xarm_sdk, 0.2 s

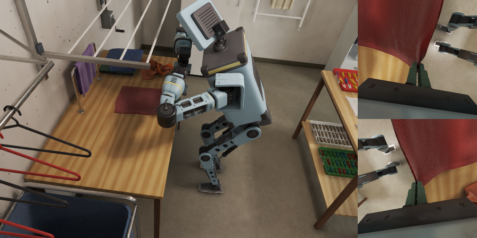R 334 -103 900, 5 -1 -100, 100 0 5, 3. L 335 128 902, 5 0 -100, -100 -1 -5, 6. Base. Camera 222 1434 1994, 5 -73 -69, -99 -12 6
right.set_servo_cartesian([333.8, -103.2, 900.1, 176.9, 0.3, 89.7])
right.set_gripper_position(20)
left.set_servo_cartesian([334.6, 128.4, 901.6, -176.9, -0.1, -89.5])
left.set_gripper_position(46)
base.move(0.0, 0.0, 0.0)

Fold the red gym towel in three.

right.set_servo_cartesian([322.7, -104.3, 927.1, 177.1, 0.4, 89.7])
right.set_gripper_position(4)
left.set_servo_cartesian([324.4, 127.8, 929.6, -177.1, 0.0, -89.4])
left.set_gripper_position(56)
base.move(0.0, -0.1, 0.0)
